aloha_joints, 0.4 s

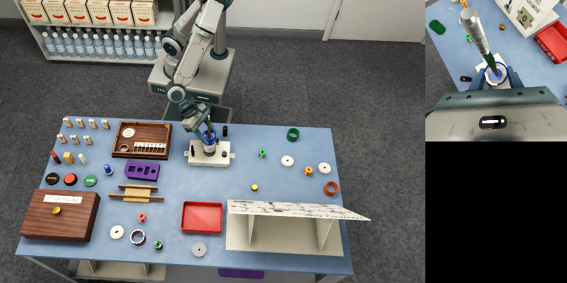R joints 108 -31 115 137 93 58 -132, 426 223 147, 19 58 -79, 95 -32 0, 49. Torso joints 469. Base. Camera 1119 402 1234, -52 -12 -84, -23 97 0
[1.883, -0.543, 2.002, 2.384, 1.619, 1.008, -2.306, 0.44, 0.469, 0.000, 0.000, 0.000]

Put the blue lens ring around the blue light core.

[1.892, -0.560, 2.013, 2.387, 1.638, 1.015, -2.321, 0.35, 0.469, 0.000, 0.000, -0.001]
